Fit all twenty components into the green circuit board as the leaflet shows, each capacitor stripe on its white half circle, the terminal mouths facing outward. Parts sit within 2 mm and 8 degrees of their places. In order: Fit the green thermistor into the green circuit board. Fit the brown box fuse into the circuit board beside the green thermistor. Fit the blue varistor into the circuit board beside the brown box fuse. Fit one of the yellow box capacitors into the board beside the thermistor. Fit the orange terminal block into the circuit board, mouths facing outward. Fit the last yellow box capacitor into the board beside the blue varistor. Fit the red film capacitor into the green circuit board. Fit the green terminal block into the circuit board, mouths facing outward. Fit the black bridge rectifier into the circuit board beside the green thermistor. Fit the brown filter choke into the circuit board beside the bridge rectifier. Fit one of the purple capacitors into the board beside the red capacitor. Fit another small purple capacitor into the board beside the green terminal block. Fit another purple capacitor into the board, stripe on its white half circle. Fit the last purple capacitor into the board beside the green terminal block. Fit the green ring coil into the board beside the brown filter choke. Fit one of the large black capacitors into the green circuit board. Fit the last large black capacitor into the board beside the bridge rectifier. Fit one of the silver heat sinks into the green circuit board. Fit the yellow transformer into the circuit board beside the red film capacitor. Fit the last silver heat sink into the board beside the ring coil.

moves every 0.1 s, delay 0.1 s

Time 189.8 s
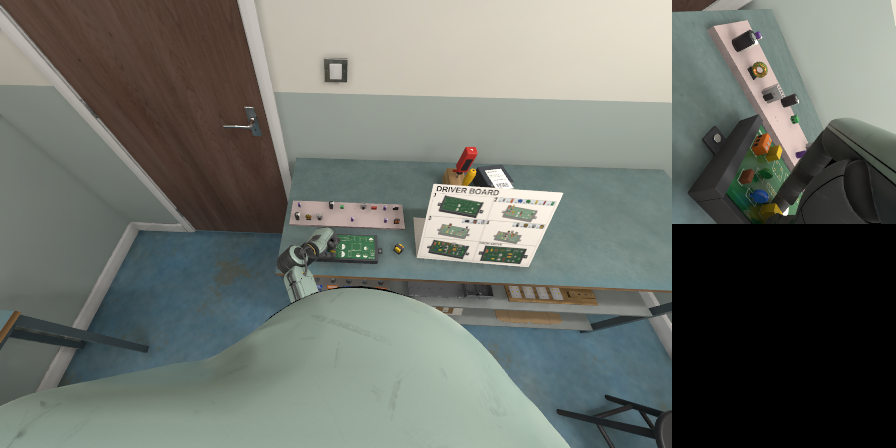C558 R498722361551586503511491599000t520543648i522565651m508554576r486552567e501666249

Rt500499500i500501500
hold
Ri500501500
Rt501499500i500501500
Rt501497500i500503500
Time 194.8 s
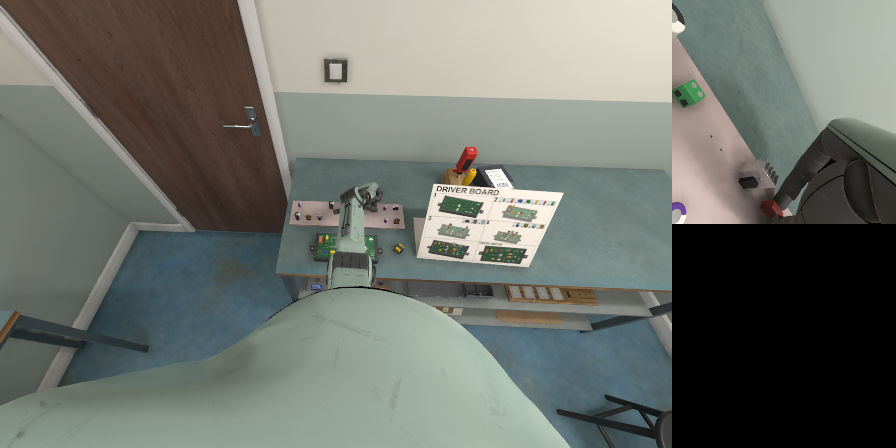C558 R542727416550586499508496600000t519542649i522569651m508552590r487549580e508644306

Rt500501500i500497499
Rt501505498i501494497m500500498r500500498
R500501500t501509497i501491496m500499496r500500496
hold
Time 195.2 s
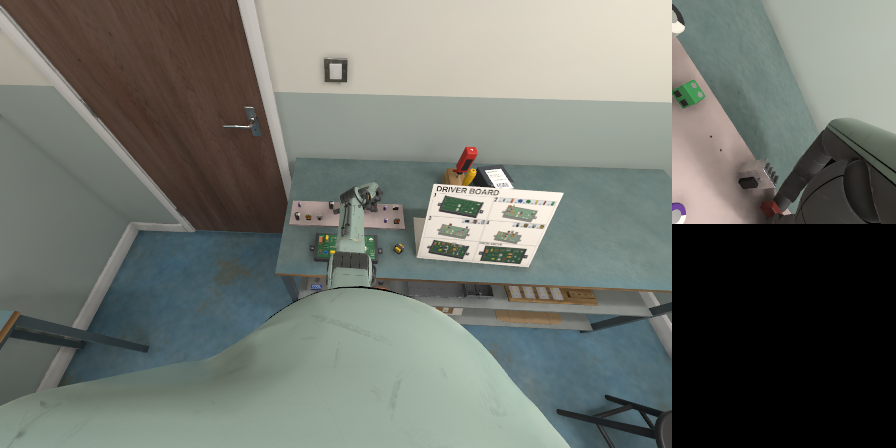C558 R542727416550586499508496600000t519543649i522567651m508552589r487549580e508644306

Rm500500496r500500496
Rm500500496r500500497
Rm500500496r500500497
R500499500m500500496r500500497
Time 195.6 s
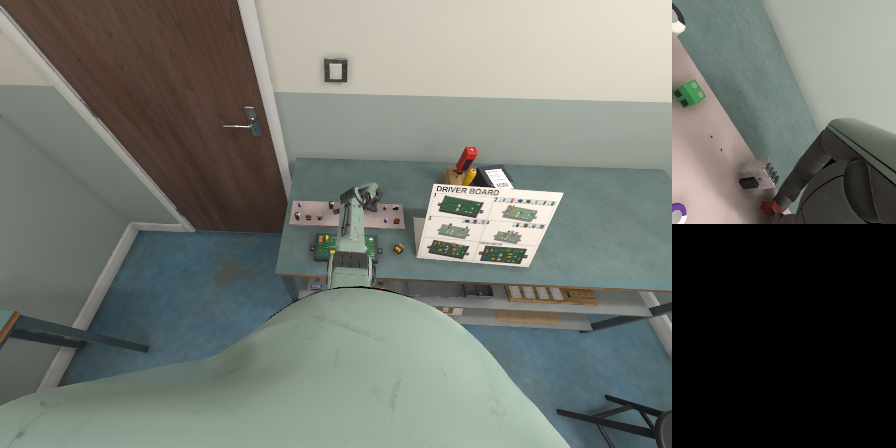C558 R542727416550586499508496600000t519544648i522567650m508552583r487549574e508644307

R500494500
R500488499m500500496r500501497
R497485493500496501500
R495484488500491500500m500501497r500501497
